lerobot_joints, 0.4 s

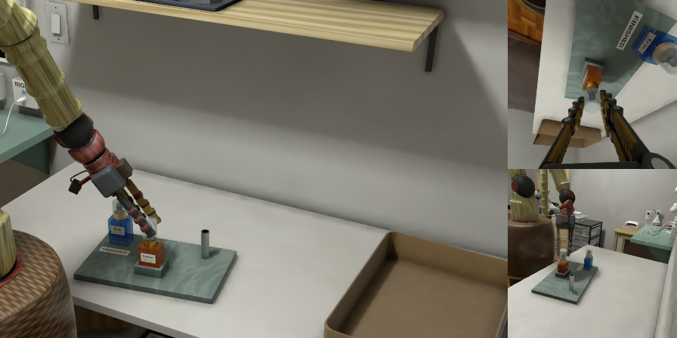R joints -10 -31 77 105 -70 28 122, 439 -53 143, 36 -39 -85, 74 67 0, 32. Torso joints 254. Camera -577 -1074 990, 73 52 -44, 59 -80 3
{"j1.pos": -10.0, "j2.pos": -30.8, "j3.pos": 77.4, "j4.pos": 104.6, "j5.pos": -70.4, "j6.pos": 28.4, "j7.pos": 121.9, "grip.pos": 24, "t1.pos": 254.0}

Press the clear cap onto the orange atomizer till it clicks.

{"j1.pos": -10.6, "j2.pos": -29.8, "j3.pos": 78.6, "j4.pos": 102.8, "j5.pos": -69.6, "j6.pos": 29.6, "j7.pos": 123.7, "grip.pos": 17, "t1.pos": 254.0}
